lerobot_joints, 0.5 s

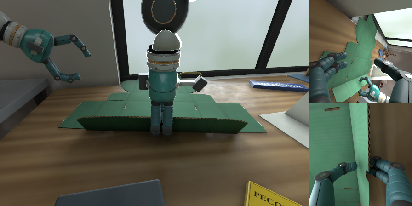R joints 113 35 -118 95 101 -49 -94, 462 -61 29, 6 -1 -100, -98 18 -6, 10, tips 0 -15 130, 12 11 131, -12 12 131. L joints 80 47 -72 45 -36 57 -81, 679 161 126, 27 -77 -57, 18 -55 82, 60, tips 0 39 138, 12 -38 138, -12 -38 139. Torso joints 470. Base. Head -7 29. Camera 198 -11 246, 86 -11 -49, -13 -99 0
{"right_j1.pos": 112.7, "right_j2.pos": 34.8, "right_j3.pos": -117.6, "right_j4.pos": 95.3, "right_j5.pos": 100.7, "right_j6.pos": -48.8, "right_j7.pos": -93.6, "right_grip.pos": 8, "right_thumb_x.pos": 0.0, "right_thumb_y.pos": -15.3, "right_thumb_z.pos": 130.0, "right_index_x.pos": 11.5, "right_index_y.pos": 11.1, "right_index_z.pos": 131.1, "right_middle_x.pos": -11.5, "right_middle_y.pos": 11.6, "right_middle_z.pos": 131.0, "left_j1.pos": 80.5, "left_j2.pos": 47.3, "left_j3.pos": -71.8, "left_j4.pos": 44.5, "left_j5.pos": -35.7, "left_j6.pos": 56.6, "left_j7.pos": -81.1, "left_grip.pos": 48, "left_thumb_x.pos": 0.0, "left_thumb_y.pos": 39.4, "left_thumb_z.pos": 137.5, "left_index_x.pos": 11.5, "left_index_y.pos": -37.7, "left_index_z.pos": 138.5, "left_middle_x.pos": -11.5, "left_middle_y.pos": -37.7, "left_middle_z.pos": 138.5, "t1.pos": 469.8, "forward.pos": 0.0, "left.pos": 0.0, "turn_left.pos": 0.0, "pan.pos": -7.2, "tilt.pos": 29.4}

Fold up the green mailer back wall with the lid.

{"right_j1.pos": 112.8, "right_j2.pos": 34.8, "right_j3.pos": -117.6, "right_j4.pos": 95.7, "right_j5.pos": 100.5, "right_j6.pos": -48.7, "right_j7.pos": -93.2, "right_grip.pos": 0, "right_thumb_x.pos": 0.0, "right_thumb_y.pos": -6.0, "right_thumb_z.pos": 125.5, "right_index_x.pos": 11.5, "right_index_y.pos": 0.7, "right_index_z.pos": 127.3, "right_middle_x.pos": -11.5, "right_middle_y.pos": 2.5, "right_middle_z.pos": 127.8, "left_j1.pos": 80.4, "left_j2.pos": 47.1, "left_j3.pos": -71.8, "left_j4.pos": 44.4, "left_j5.pos": -35.7, "left_j6.pos": 56.5, "left_j7.pos": -81.1, "left_grip.pos": 48, "left_thumb_x.pos": 0.0, "left_thumb_y.pos": 39.4, "left_thumb_z.pos": 137.4, "left_index_x.pos": 11.5, "left_index_y.pos": -37.8, "left_index_z.pos": 138.4, "left_middle_x.pos": -11.5, "left_middle_y.pos": -38.0, "left_middle_z.pos": 138.6, "t1.pos": 469.8, "forward.pos": 0.0, "left.pos": 0.0, "turn_left.pos": 0.0, "pan.pos": -7.2, "tilt.pos": 29.4}
